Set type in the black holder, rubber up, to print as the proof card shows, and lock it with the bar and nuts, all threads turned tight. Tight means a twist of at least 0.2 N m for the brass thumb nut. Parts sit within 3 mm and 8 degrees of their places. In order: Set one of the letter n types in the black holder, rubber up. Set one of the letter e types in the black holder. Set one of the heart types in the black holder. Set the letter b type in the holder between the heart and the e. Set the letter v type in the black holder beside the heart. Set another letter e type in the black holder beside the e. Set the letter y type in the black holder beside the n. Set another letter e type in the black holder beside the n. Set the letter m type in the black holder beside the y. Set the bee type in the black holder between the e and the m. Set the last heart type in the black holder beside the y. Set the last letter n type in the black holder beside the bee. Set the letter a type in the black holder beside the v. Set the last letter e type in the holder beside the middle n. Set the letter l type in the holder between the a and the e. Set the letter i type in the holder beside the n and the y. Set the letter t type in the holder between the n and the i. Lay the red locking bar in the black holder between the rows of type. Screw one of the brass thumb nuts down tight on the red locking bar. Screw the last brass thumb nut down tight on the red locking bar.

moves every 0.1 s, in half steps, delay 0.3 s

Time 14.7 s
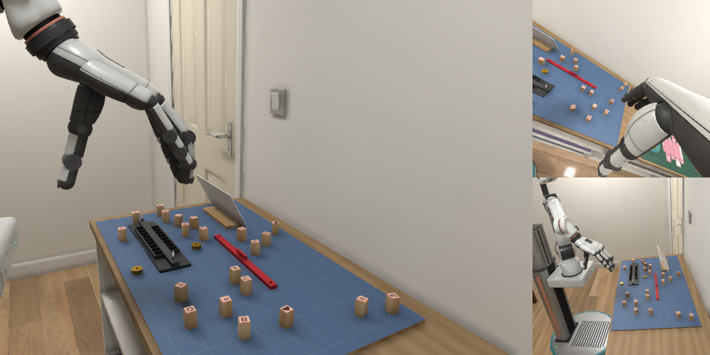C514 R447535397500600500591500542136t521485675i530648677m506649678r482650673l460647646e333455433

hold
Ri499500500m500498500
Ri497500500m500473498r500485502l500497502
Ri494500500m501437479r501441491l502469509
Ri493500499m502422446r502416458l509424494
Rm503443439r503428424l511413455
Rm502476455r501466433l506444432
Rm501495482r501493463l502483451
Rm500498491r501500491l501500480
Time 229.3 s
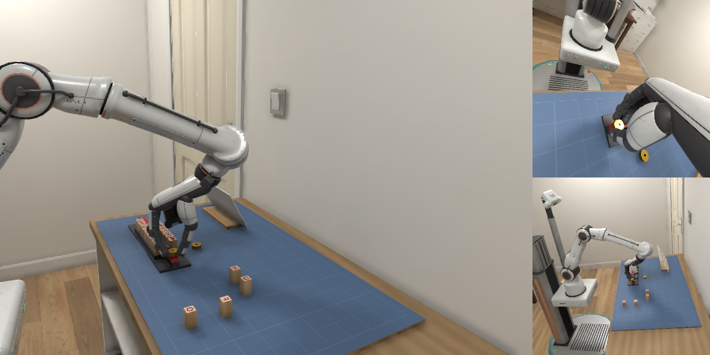C514 R444603477500600500402500519017t522547676i534584678m508586677r486561580l469559572e386508440

R499492498t500499500i500502500m500502500
R499486498500490500500t500498500i500502500m500502500
R498482501500474500500t500497500i500502500m500502500
R498484501500450500500t500492500i500510500m500508500r500497504l501498504
R498488501500428500500t500491500i500511500m500509500r500498504l500498504
R498492501498412501500r500497509l501497508
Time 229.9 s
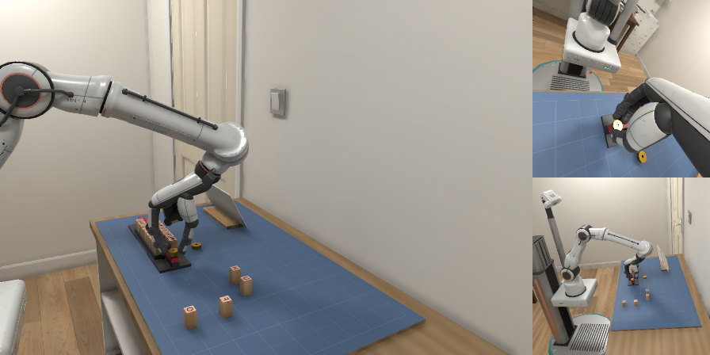C514 R444601477500600500401500513022t521544676i534587679m508589678r486561580l469559572e386508441

R498496501498404499500r500499506
R499498502498400499500m501501500r500499504l501500505
R498498501498398501500r500500503l500500502
R498500501496398501500r500500503l500500503
R498500499498398499500
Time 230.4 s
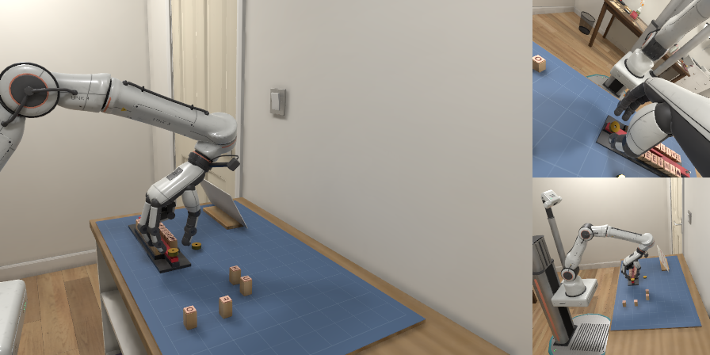C514 R444599477501600502419501441042t521535676i534598679m508598678r486558589l470556580e383508448

R498498499498400499500r500500503l501500502
R498496499499398498500r500499502
R496498501499398498500r500499502
R496498499499400498500
R495498497499400498500
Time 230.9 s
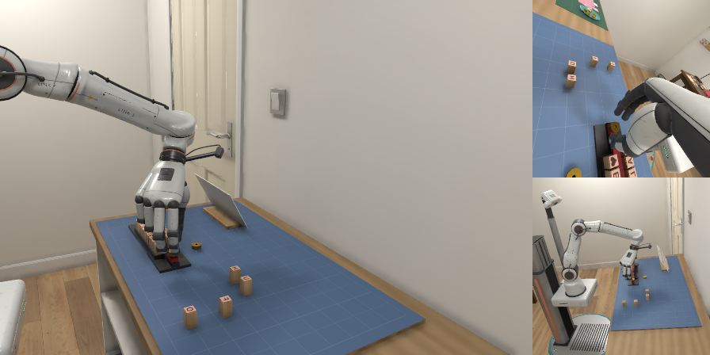C514 R444599478500600501502501400042t521535676i534598679m509598678r486558593l470556584e368501447

R497498497501398498500
R495498497502400499500
R495498497502402499500
R497498497501414498500
R497498497503428497500
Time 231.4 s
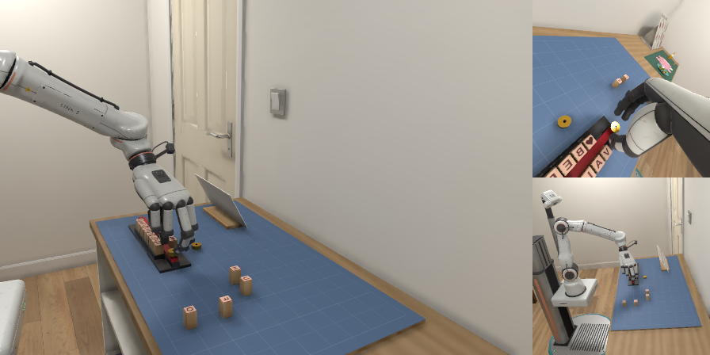C514 R444599478499600500584501445042t521535676i534598679m509598678r486557594l470556584e346494429

R498498499504444499500
R499498498504452499500
R499498498501460498500
R501500496501466498500
R501500498502468499500
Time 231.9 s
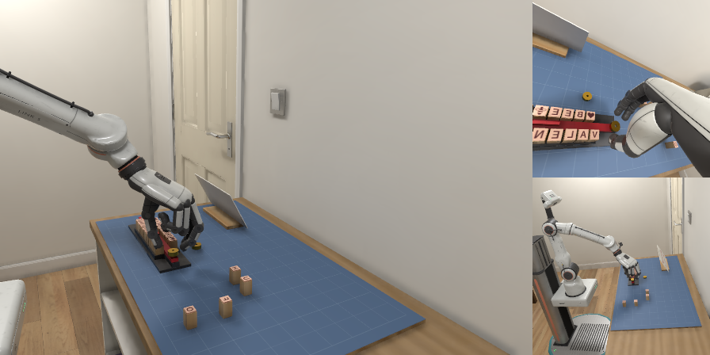C514 R443599478499600500599501513042t521535676i534598679m509598678r486557594l470556584e332494418

R501498498502470501500
R501498498502470499500
R499500498502470499500
R499500498502470501500
R499500498502468501500
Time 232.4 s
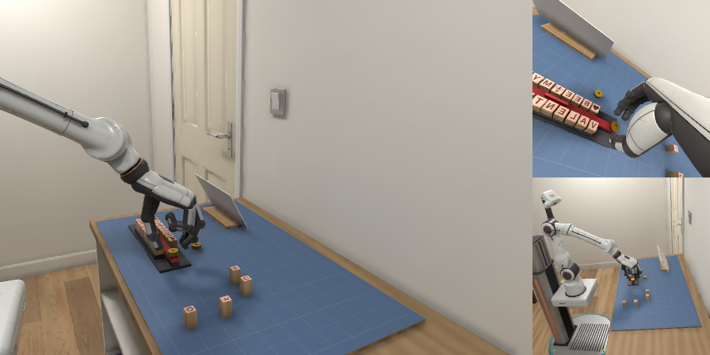C514 R443599477500600500590500544042t521535676i534598679m509598678r486557594l470556584e330494418

R499500498500464500500
R501498498500462500500
R501498498502456501500
R499500498502448501500
R501500498500440500500
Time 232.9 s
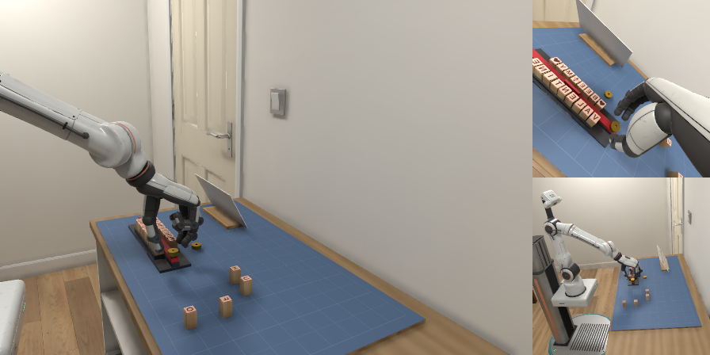C514 R443599477500600500571500571042t521535676i534598679m509598678r486557594l470556584e332494421

R501500498501434502500
R501502498501426502500
R501502498499416502500
R501502496499408502500
R501502496499406504500
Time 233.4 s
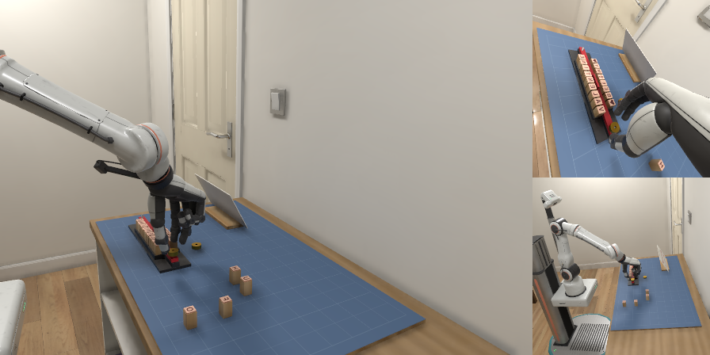C514 R443598477501600500523499597042t521535676i534598679m509598678r486557594l470556584e345494424

R501502498499412504500
R502502499497420503500
R499502498497438503500
R499502498497458503500
R499500498497478503500
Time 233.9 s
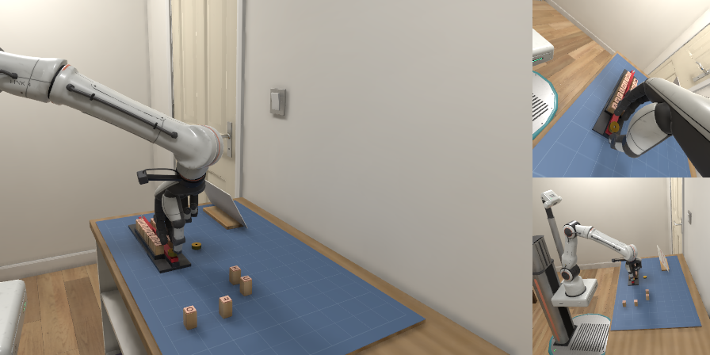C514 R444598477502600502442500582042t521535676i534598679m509598678r486557594l470556584e370499429

hold
hold
hold
R497500497500500500500
R497504497t500505500i499493499m500495500
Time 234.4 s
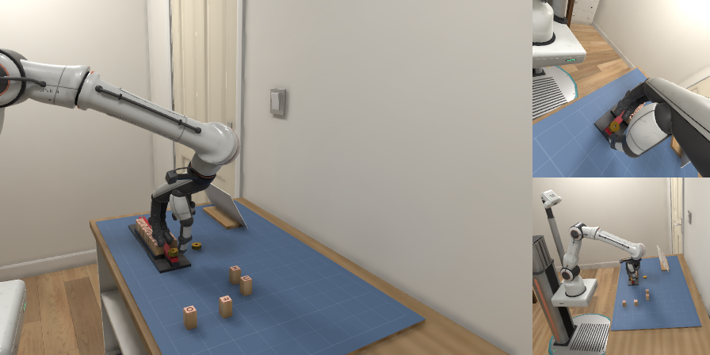C514 R444599477500600500422500563042t521535676i534598679m509598678r486557594l470556584e379503433

R498516499t500510500i499487499m500489500
R498522499t500511500i500486500m500488500
R499516498t500511500i500489500m500487500
R499506498t500509500i500495500m500494500
R499502498t500500499i499499499m499499499r500500499
R499504498500506500500t501506497i499497498m499497497r500501496l500500497
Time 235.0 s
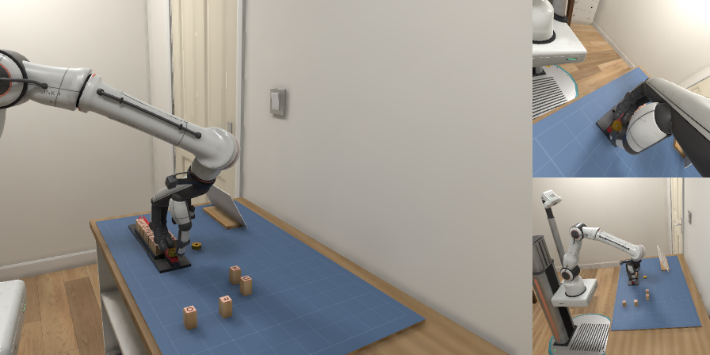C514 R444602477500600500422500563024t521543676i534587678m509589678r486557594l470556584e380503434

R499504498500518500500t501511495i498494497m499494496r500500496l501500496
R499500498500536500500t501512496i499494498r500500496
R498500499499558498500t501512497i499493498m500493498r500500496l501501496
R498500499499576498500r500500496
R498498499501588498500m500493498r500501496l501501497
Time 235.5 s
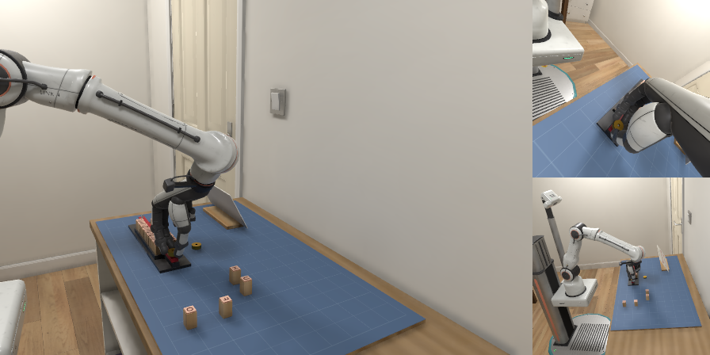C514 R444603477499600500426500568018t521546676i534584678m509586678r486557591l470556582e379503433

R497500497501592498500r499501496l500501497
R497500497501590498500
R497500497501584496500r499501496l500501497
R498500499501578496500
R498500499501570496500r500501497l500501497
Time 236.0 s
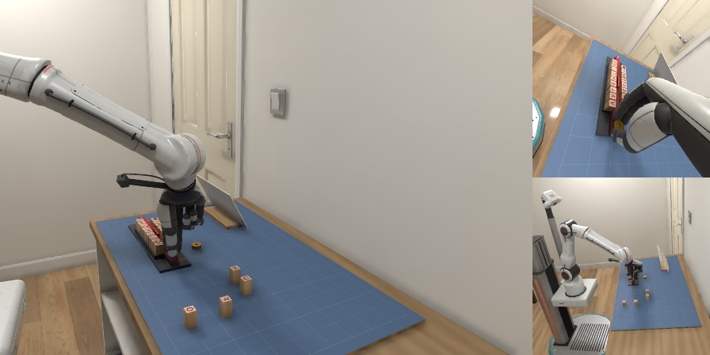C514 R444603477498600500490500599017t521546676i534584678m509586678r486558585l470557577e361496427

R498500499499560496500
R498500499499552496500r500502498
R498500499499544498500
R498500499498538499500
R498500499498534499500
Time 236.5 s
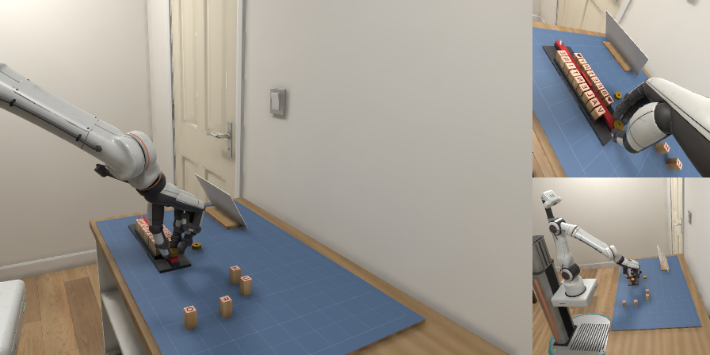C514 R443603477499600501557500582017t521547676i534584678m509586678r486559580l469559573e340493423

R498500499499532498500
R498500499499528498500
R498500499498526499500
R498500499498526501500
R498500499500526500500
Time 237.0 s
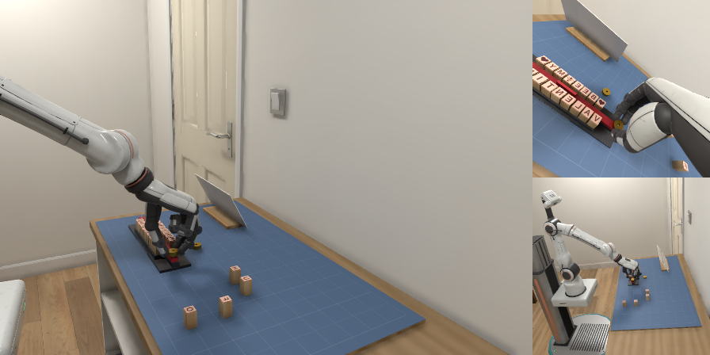C514 R443603477500600501583500556017t521547676i534584678m509586678r486560580l469559572e332494420

R498500499498528501500
R498502499498530501500
R498502499498530501500
R498500499498534501500
R498500499498542501500
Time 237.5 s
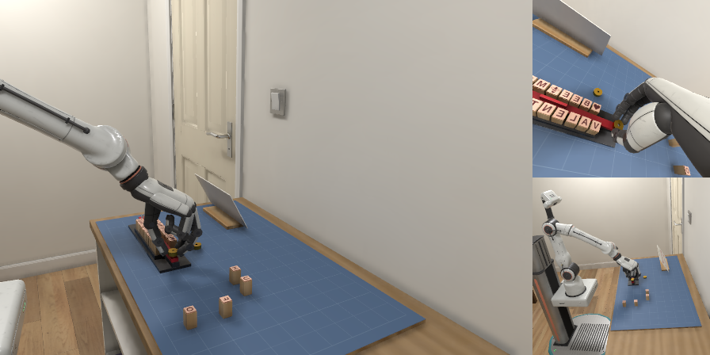C514 R443603477500600501595500533017t521547676i534584678m509586678r486560580l469559572e331494419

R498502499498552501500
R499502498498566499500i498492498m500491496r499501499
R499500498498578501500
R500500500498590501500
R500500500496596501500
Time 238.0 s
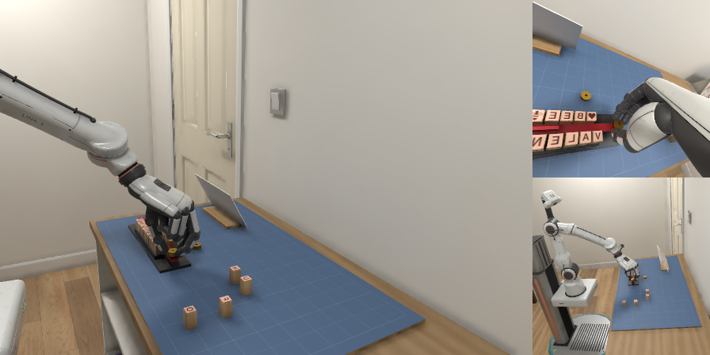C514 R443603478500600502600500495017t521547676i534584678m509587678r486560580l469559572e334494419

R500500500497598503500
R500500500499596502500
R499500498499596502500
R499500498499598502500
R500500500499598504500
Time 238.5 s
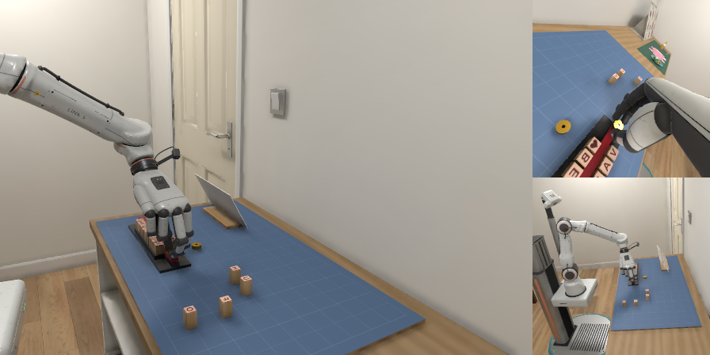C514 R444603478501600501562501422017t521547676i534584678m509586678r485561579l469559572e351495434

R499500498499598504500
R499500498501596502500
R499500498501596502500
R499500498501598502500
R499500498502598501500
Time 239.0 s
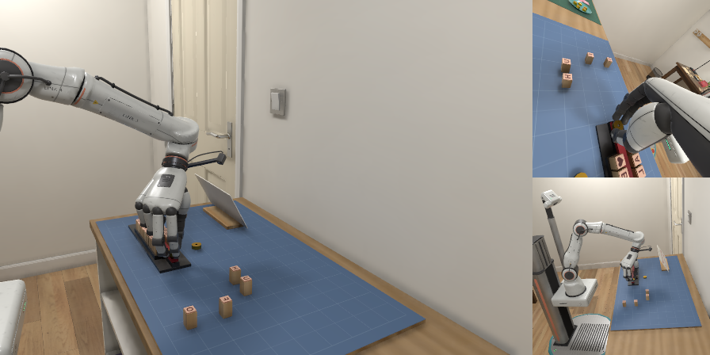C514 R444603477501600500475500403017t521546676i534583678m509586678r485561579l469559572e372503449

R499500498502596501500
R499500498502592501500
R499498498504584501500
R499498498504570501500
R499498498504550499500
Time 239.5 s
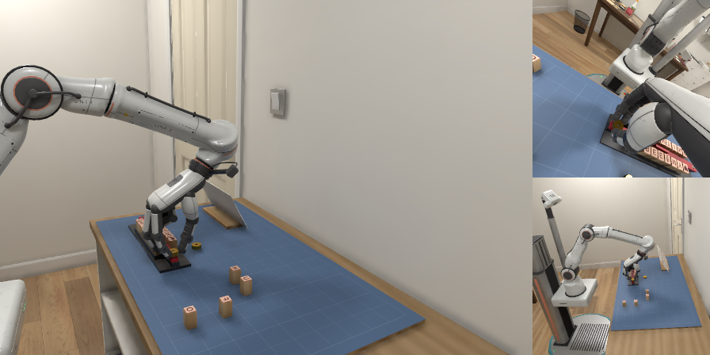C514 R444603477501600499407500462017t521546676i534583678m509586678r485561579l469559572e386510448

R499498498504528499500
R499498498504512499500
hold
hold
R500498500t502509498i499494498m500494498
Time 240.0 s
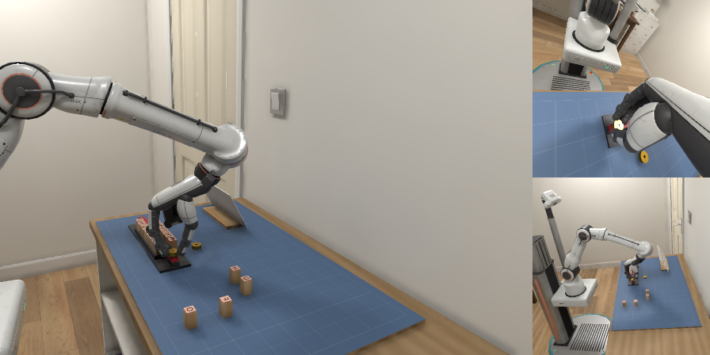C514 R444603477500600499402500518017t521546676i534583678m509586678r485561579l469559572e386508441

R500496500t501503499i499498499m500498499
Rt500499500i500501500m500501500
R500494500500498500500t500499500i500501500
R500486500500488500500t500498500i500501500m500501500
R500482500500476500500t500497500i500502500m500502500
R498482499500454500500t500495500i500506500m500505500r500499501l500499501
R498488499500432500500t500490501i500513500m500510500r500498506l501498505
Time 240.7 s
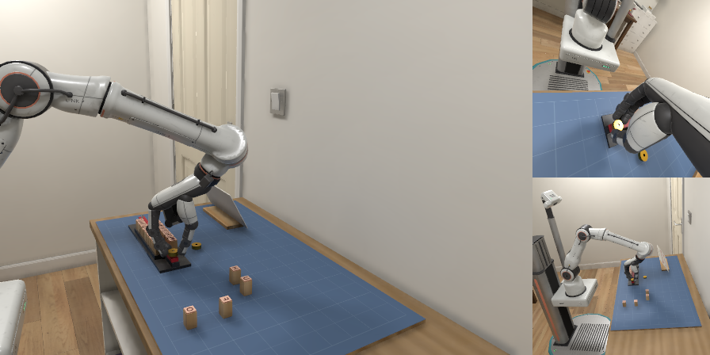C514 R444602477500600500402500519020t521545676i534585678m509588678r485561579l469559572e386508440

R499492502498416501500t500493501r500498505l501498504
R499496502498408501500i499507500r500498510l501498508
R499498502498404501500t501499500l500499505
R498498501498402499500r500500505l500500504
R496498499498400499500r500500503l501500502
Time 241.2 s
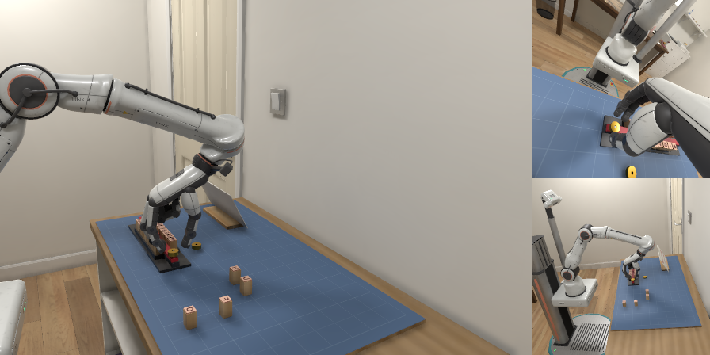C514 R444599477500600501405501469039t521536677i534597678m509597678r485559584l469557576e385509446

R496498499498402499500t500499500r500500503l501500502
R498498501498404499500l501500502
R498498501498402499500l501500502
R498498499498404499500r500500501
R495498497499402498500l501499501
